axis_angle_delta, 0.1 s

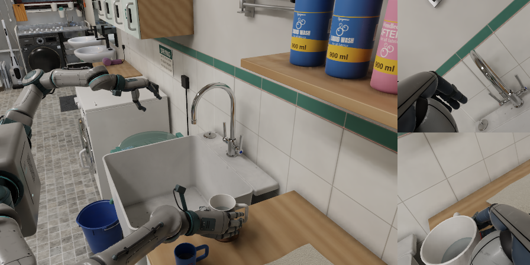R 638 -224 959, 55 68 -48, 77 -63 -2, 93, tips 14 -11 122, 21 105 119, 4 106 123, -13 104 120, -28 101 98. L 554 238 1171, 44 11 -89, -87 -18 -45, 60, tips 15 -10 122, 21 -85 123, 4 -85 123, -12 -86 120, -27 -87 105. Camera 310 -896 1593, 32 84 -44, 93 -37 -3

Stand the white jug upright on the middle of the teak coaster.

right position: -0.4 -0.5 0.3; gripper: 9.3; thumb: 0.0 0.1 0.0; index: 0.0 -0.1 0.1; middle: 0.0 0.0 0.0; ring: 0.0 0.1 -0.1; little: 0.0 0.0 0.0
left position: 0.0 0.0 0.0; gripper: 6.0; thumb: 0.0 0.0 0.0; index: 0.0 0.0 0.0; ring: 0.0 0.0 0.0
